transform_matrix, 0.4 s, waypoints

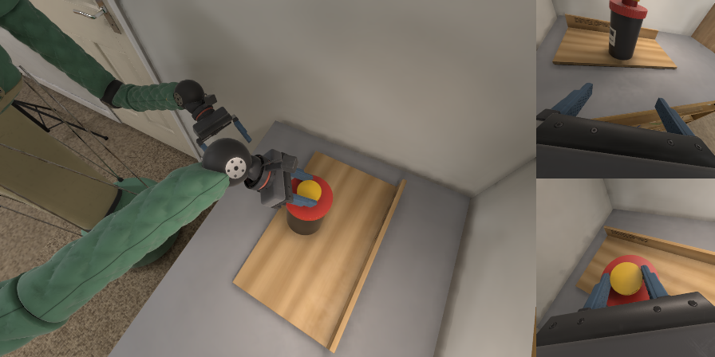R 1000 -2 199, 71 23 -66, 31 -95 0, 53. L 752 129 97, 75 -50 -43, -56 -83 0, 110. Camera 1010 -261 719, -18 45 -88, 96 26 -6
right matrix: 0.631 0.308 0.712 1.000 0.203 -0.951 0.231 -0.002 0.749 -0.001 -0.663 0.199; gripper: 0.053
left matrix: 0.358 -0.560 0.747 0.752 -0.245 -0.829 -0.503 0.129 0.901 -0.003 -0.434 0.097; gripper: 0.110

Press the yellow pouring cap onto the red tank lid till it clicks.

right matrix: 0.639 0.308 0.705 1.000 0.205 -0.952 0.229 -0.002 0.742 -0.002 -0.671 0.191; gripper: 0.043
left matrix: 0.359 -0.559 0.747 0.753 -0.246 -0.829 -0.503 0.128 0.900 -0.003 -0.435 0.096
